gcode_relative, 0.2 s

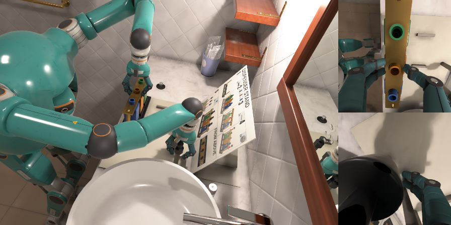R 608 -51 28, -3 0 -100, -93 36 3, 31, tips 0 -25 146, 12 23 147, -12 23 147. L 387 122 140, -2 -1 -100, 100 1 -2, 33, tips 0 25 145, 12 -25 147, -12 -25 146. Base. Camera 583 -647 773, -5 73 -68, 98 18 12

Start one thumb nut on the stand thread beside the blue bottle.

T1 G91 G1 X0.0 Y0.0 Z0.0 A0.0 B0.0 C0.0 S20.4
T1 M100 (thumb) 0.0 4.5 0.0
T1 M100 (index) 0.0 -3.8 0.0
T1 M100 (middle) 0.0 -3.8 0.0
T2 G91 G1 X0.0 Y0.0 Z0.0 A0.0 B0.0 C0.0 S18.7
